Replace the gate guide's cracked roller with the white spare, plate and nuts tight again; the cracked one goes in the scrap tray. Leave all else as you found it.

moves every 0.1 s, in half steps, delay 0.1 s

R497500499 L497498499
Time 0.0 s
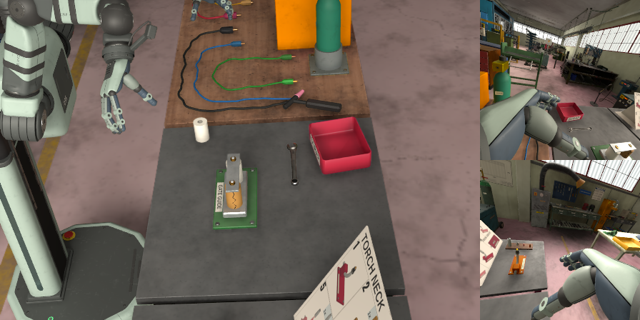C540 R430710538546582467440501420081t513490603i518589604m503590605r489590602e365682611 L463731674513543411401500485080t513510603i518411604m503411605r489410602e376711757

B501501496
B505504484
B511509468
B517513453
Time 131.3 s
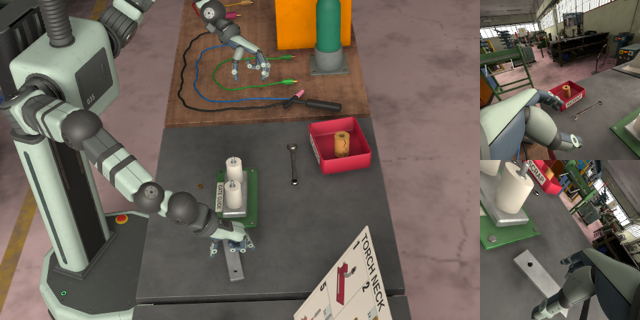C540 R471804525500600500599500517057t513491604i513584605m506536563r492534555e393732557 L486763645496577436400500507060t513497604i520425606m505424606r491466555e439710740

R497504502t500509497i500493495
R497504502t500511492i500491491
R498506501t500511488i500491487
R498506501t500511489i500491490
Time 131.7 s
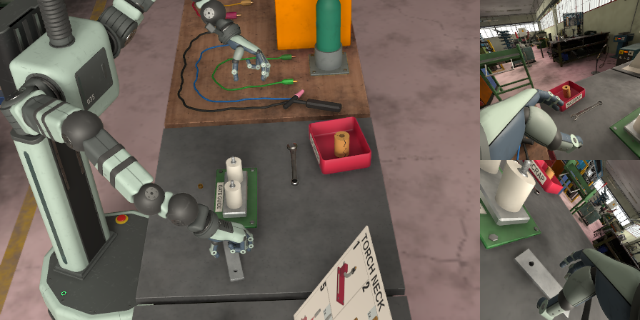C540 R471806525500600500599500517038t513505598i513573598m506536562r492534555e393733557 L486763645496577436400500507060t513497604i520425606m505424606r491466555e439710740

R498506501t500502499i500499500
R497506502t500506498i501495499m500500498r500500499
R497506502t500501498i500499498m499500500r500500501
R496508501
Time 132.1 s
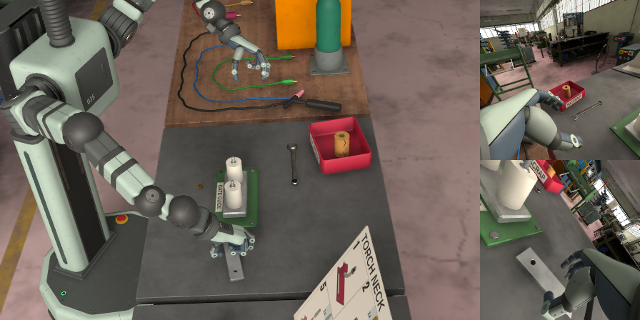C540 R471807525500600500599500517028t513511593i513567594m505536561r492534555e393734557 L486763645496577436400500507060t513497604i520425606m505424606r491466555e439710740

R497506499t500500498i500500498m500500501r500500501
R498506501t500503499i500497499r500500499
R497506502t500501499i500499500r500500499
R497506502
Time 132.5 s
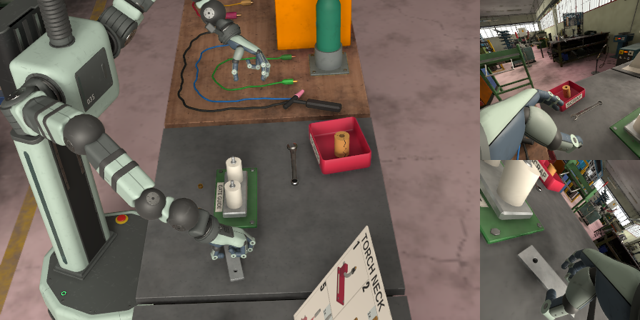C540 R471809525500600500599500517026t513513591i513566591m505536562r492534555e394735557 L486763645496577436400500507060t513497604i520425606m505424606r491466555e439710740

R497504502
R498502501
hold
hold
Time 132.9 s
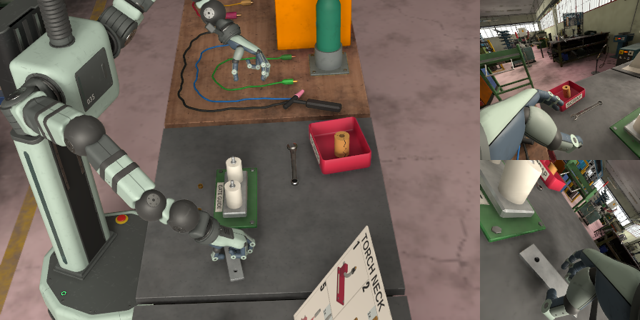C540 R471810525500600500599500517027t513512590i513567592m505536562r492534555e394735557 L486763645496577436400500507060t513497604i520425606m505424606r491466555e439710740

hold
R497502502
R497504502
R497508502
R498508501
R498508501
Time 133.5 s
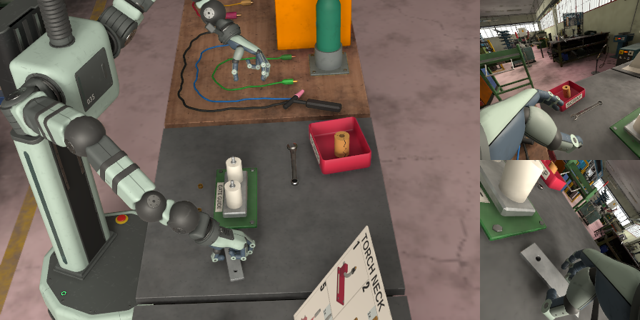C540 R471811525500600500599500517027t513512590i513567592m505536562r492534555e394737557 L486763645496577436400500507060t513497604i520425606m505424606r491466555e439710740

R498506501
R497498502
hold
hold
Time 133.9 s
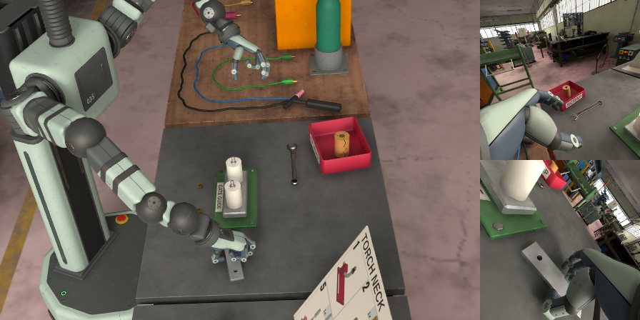C540 R471812525500600500599500517027t513512590i513567591m505536562r492534555e394737557 L486763645496577436400500507060t513497604i520425606m505424606r491466555e439710740

hold
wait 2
Rt500502500i500497500
Rt501504500i501495500
hold
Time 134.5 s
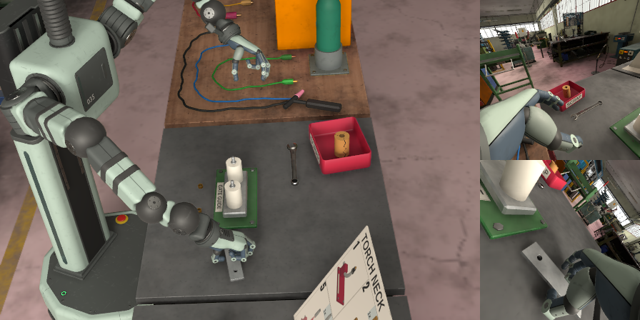C540 R471812525500600500599500517024t513513590i513564591m505536562r492534555e394737557 L486763645496577436400500507060t513497604i520425606m505424606r491466555e439710740

Rt501504500i501495500
Ri500495500
Rt500502500i500495500
Rt500502500i500495500
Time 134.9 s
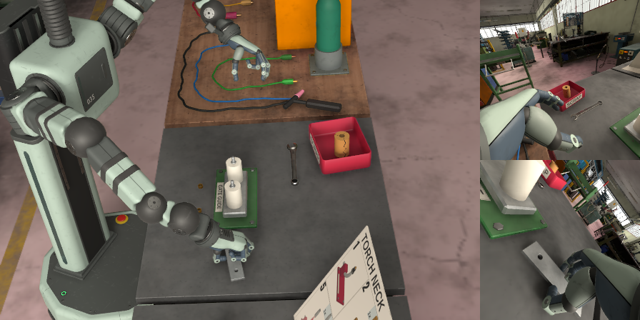C540 R471812525500600500599500517018t514517590i514558592m505536562r492534555e394737557 L486763645496577436400500507060t513497604i520425606m505424606r491466555e439710740

Rt499500500i500499500
Rt500505499i501495498m500500498r500500499
Rt501509497i502491495m500500497r500500497
Rt501511497i502489495
Rt501512496i502487495m500500497
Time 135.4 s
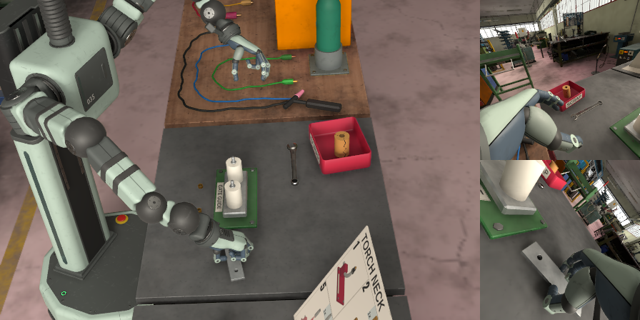C540 R471812525500600500599500517016t514518590i514558591m505536560r492534553e394737557 L486763645496577436400500507060t513497604i520425606m505424606r491466555e439710740

Rt501512496m500500497r500500498
Rr500500498
Rm500500497r500500498
hold
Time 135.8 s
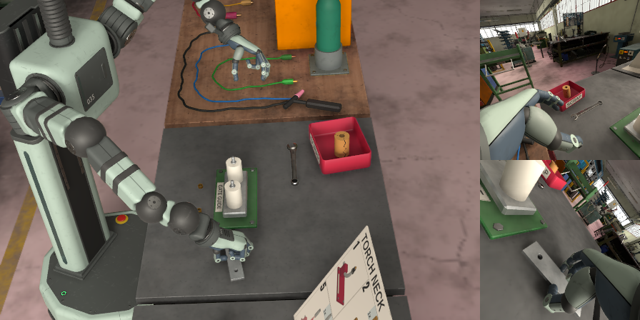C540 R471812525500600500599500517016t514518591i514558592m505536556r492534550e394736557 L486763645496577436400500507060t513497604i520425606m505424606r491466555e439710740

Rm500500497r500500498
R498496501
R498492501
R498484501m500501499r500501499
R497474502
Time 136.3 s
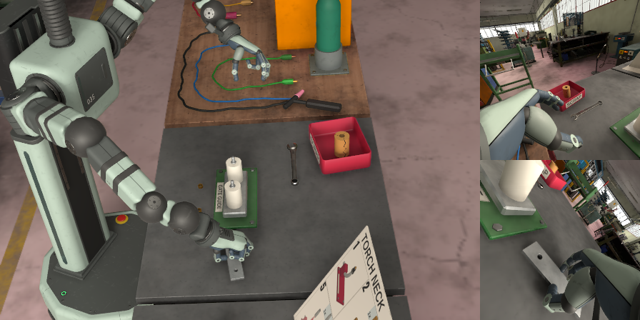C540 R471811525500600500599500517016t514518591i514558592m505536554r492534549e394736557 L486763645496577436400500507060t513497604i520425606m505424606r491466555e439710740

R497458502
R497442502
R498432504t500512495m500501499r500501499
R498428504
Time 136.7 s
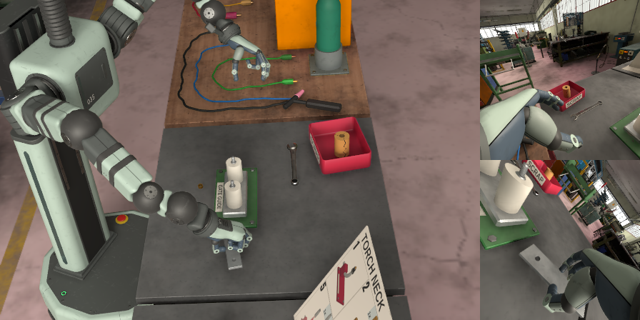C540 R471800525500600500599500517016t515518591i514558592m505537553r492535548e392729558 L486763645496577436400500507060t513497604i520425606m505424606r491466555e439710740

R497424502
R497424502
R498430511
R499436524500502500500
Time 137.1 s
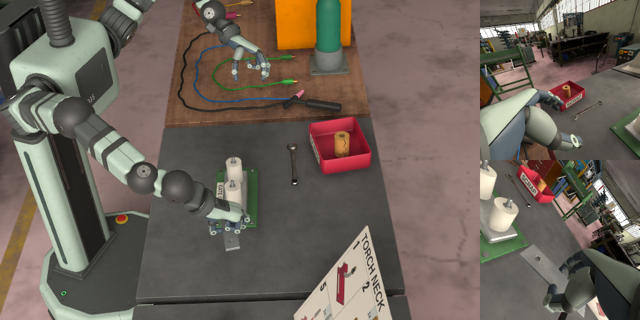C540 R471785526500600500599500517017t514518591i514558592m505538552r492536547e390722559 L486763645496577436400500507060t513497604i520425606m505424606r491466555e439710740

R500456548500504500500
R502478565500506500500
R501492574500508500500
R500496572500508500500
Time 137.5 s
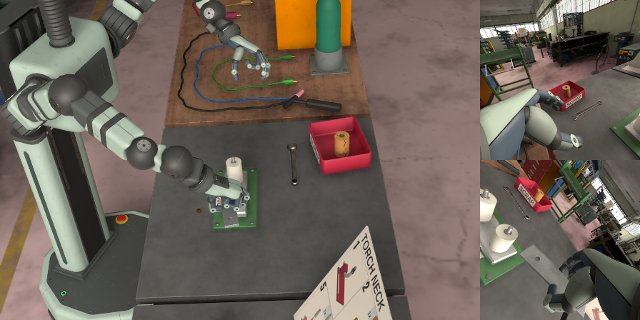C540 R471779538500600500599500512017t514518591i514558592m505538552r492536547e389710568 L486763645496577436400500507060t513497604i520425606m505424606r491466555e439710740

R500498572500506500500
R500500572500508500500
R501498571500508500500
R501498571500506500500
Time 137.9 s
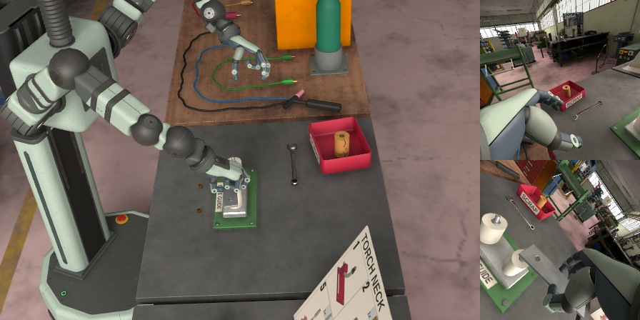C540 R472779553500600500600500507017t514518591i514558592m505538552r492536547e390702579 L486763645496577436400500507060t513497604i520425606m505424606r491466555e439710740

R500498572501506502500
R501498574501508502500
R501500571500508500500
R500502569500508500500
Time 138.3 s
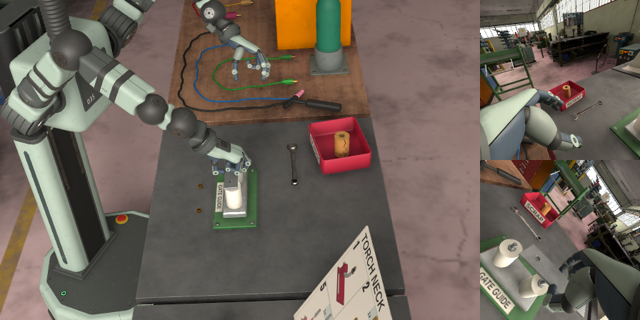C540 R473780568500600500600500501017t514518591i514558592m505538552r492536547e390698590 L486763645496577436400500507060t513497604i520425606m505424606r491466555e439710740

R500510550
R499522527500502500500
R498522511
R498514501
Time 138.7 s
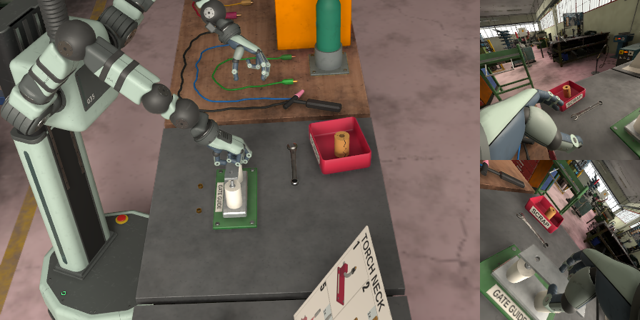C540 R474783576500600500600500499017t514518591i514558592m505538552r492536547e391698595 L486763645496577436400500507060t513497604i520425606m505424606r491466555e439710740

R497506499
hold
hold
hold
hold
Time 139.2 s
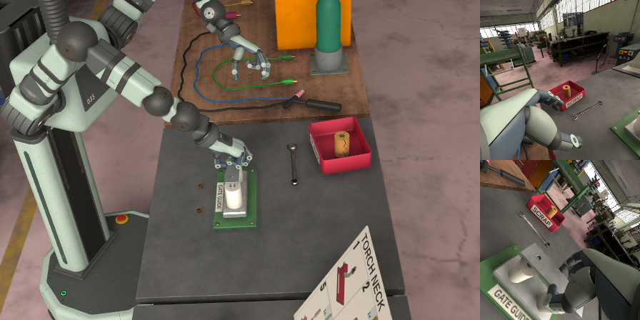C540 R473784576500600500600500499017t514518591i514558592m505538552r492536547e392698594 L486763645496577436400500507060t513497604i520425606m505424606r491466555e439710740

R496498498
hold
R496498498
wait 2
R497498499503500501500
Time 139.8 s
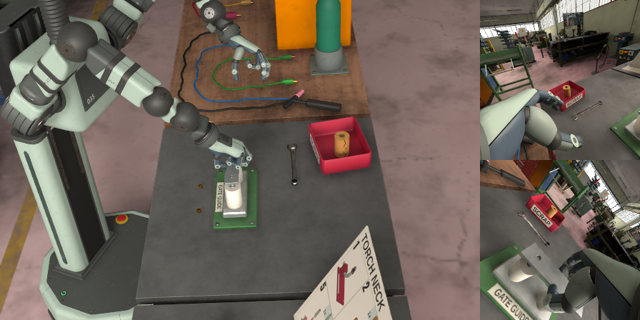C540 R473784575500600500600500499017t514518591i514558592m505538552r492536547e392698594 L486763645496577436400500507060t513497604i520425606m505424606r491466555e439710740

R496498498506500501500
R498498497508498502500
R498498497507498500500
R497498499504498499500
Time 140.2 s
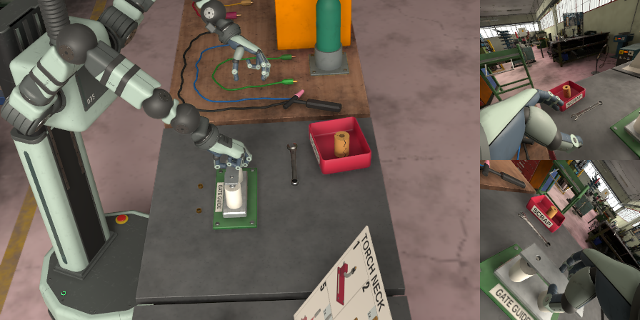C540 R473784575499600505600501500017t514518591i514558592m505538552r492536547e392699591 L486763645496577436400500507060t513497604i520425606m505424606r491466555e439710740

R496498501
hold
hold
hold
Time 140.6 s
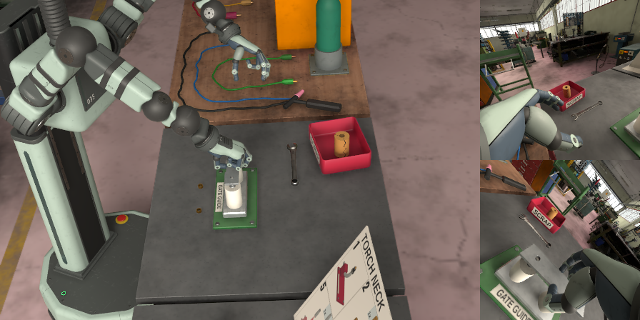C540 R473785575499600506600501500017t514518591i514558592m505538552r492536547e392699591 L486763645496577436400500507060t513497604i520425606m505424606r491466555e439710740

R496498501
hold
hold
hold
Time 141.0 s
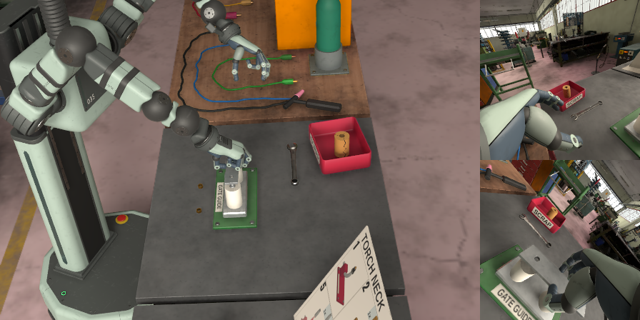C540 R473785575499600506600501500017t514518591i514558592m505538552r492536547e391699591 L486763645496577436400500507060t513497604i520425606m505424606r491466555e439710740

R498498501
R498500501
R498502501
R497502499
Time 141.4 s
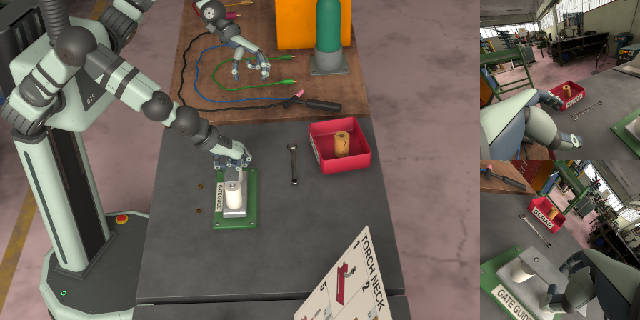C540 R473785576499600506600501500017t514518591i514558592m505538552r492536547e392699591 L486763645496577436400500507060t513497604i520425606m505424606r491466555e439710740

R497504499
R496504501
R497504499
R497502499
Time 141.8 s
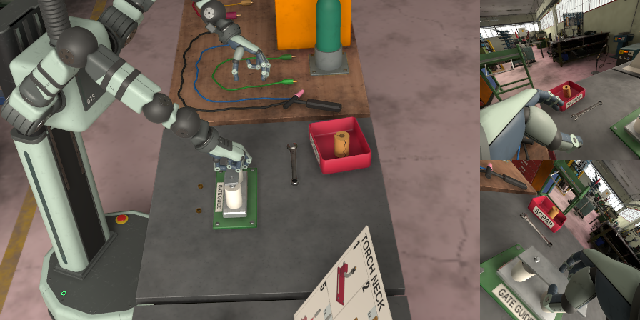C540 R473787576499600506600501500017t514518591i514558592m505538552r492536547e392699591 L486763645496577436400500507060t513497604i520425606m505424606r491466555e439710740

R498502501
R497504499
R497506499
R497496499
